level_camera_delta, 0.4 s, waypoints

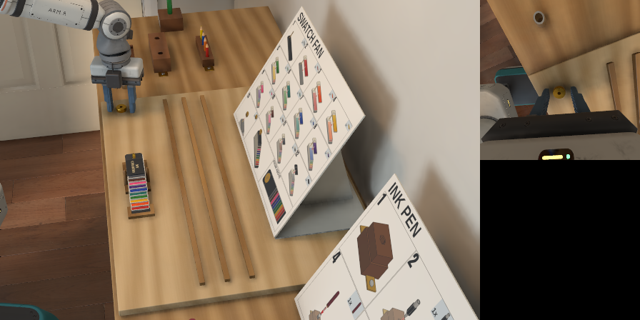R -276 973 1454, 0 100 0, 100 0 -9, 42. Camera 1003, 0 61 79, 100 0 0

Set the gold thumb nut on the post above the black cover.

R500500500500500500472
